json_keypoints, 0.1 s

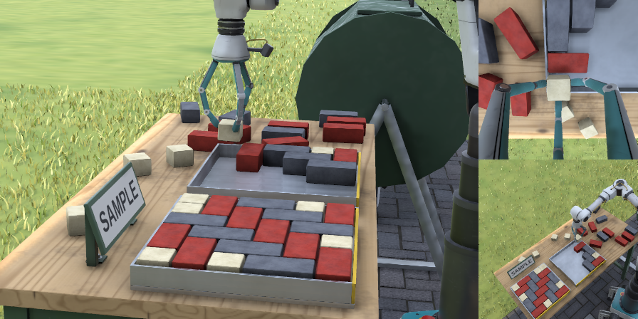R 583 -125 97, 0 0 -100, 76 64 0, 49, tips 0 -32 198, 30 16 199, -22 13 198. Base. Camera 905 1600 518, -19 -94 -28, -98 19 2
{"arm": {"points": [582.1, -125.2, 216.5, 556.3, -147.1, 96.4, 608.7, -102.9, 96.6], "thumb": [0.0, -32.0, 198.3], "index": [30.0, 16.3, 198.7], "middle": [-22.2, 13.3, 197.9]}, "base": [0.0, 0.0, 0.000]}

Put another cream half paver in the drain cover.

{"arm": {"points": [581.4, -125.9, 200.0, 562.9, -143.1, 79.6, 604.1, -108.5, 80.4], "thumb": [1.0, -7.7, 192.0], "index": [-1.0, -9.7, 185.7], "middle": [-5.2, 2.3, 191.9]}, "base": [0.1, 0.0, 0.000]}
